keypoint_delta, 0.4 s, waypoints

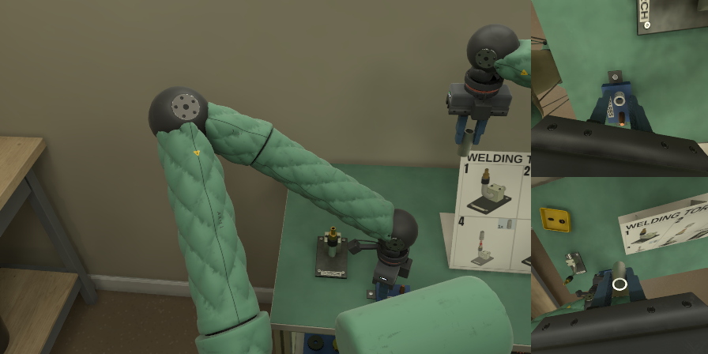R 390 675 821, 0 100 0, 99 0 -13, 24. L 226 1006 677, 0 100 0, 45 0 89, 32. Camera 1038, -4 68 73, 100 6 0

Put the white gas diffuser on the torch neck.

R500500500524500497476500504 L500496501486499471515499528
